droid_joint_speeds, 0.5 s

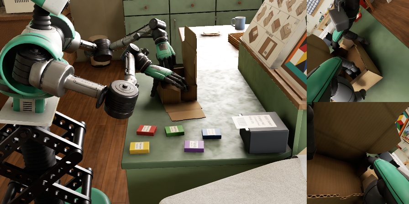R joints 79 20 -79 110 18 -114 96, 526 -27 27, 24 -12 -96, 86 -43 27, 96, tips 15 -29 113, 21 122 113, 4 123 115, -13 123 111, -29 119 91. L joints 60 40 -34 97 87 -88 -53, 534 141 48, 14 -2 -99, 1 100 -2, 26, tips 15 -26 124, 23 -67 125, 6 -67 125, -10 -40 64, -21 -39 58. Torso joints 182. Base. Camera 336 -1266 567, 9 90 -42, 99 -12 -5

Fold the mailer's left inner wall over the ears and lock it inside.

[0.00, 0.00, 0.00, 0.00, 0.00, 0.00, 0.00, 0.00, 0.000, 0.000, 0.000, 0.000, 0.000, 0.000, 0.000, 0.000, 0.000, 0.000, 0.000, 0.000, 0.000, 0.000, 0.000, 0.05, -0.04, -0.05, 0.01, -0.07, -0.02, 0.09, 0.57, 0.000, 0.013, 0.000, 0.000, -0.014, 0.000, 0.000, -0.014, 0.000, 0.000, 0.000, 0.003, -0.001, 0.000, 0.002, 0.000, 0.000, 0.000, 0.000]
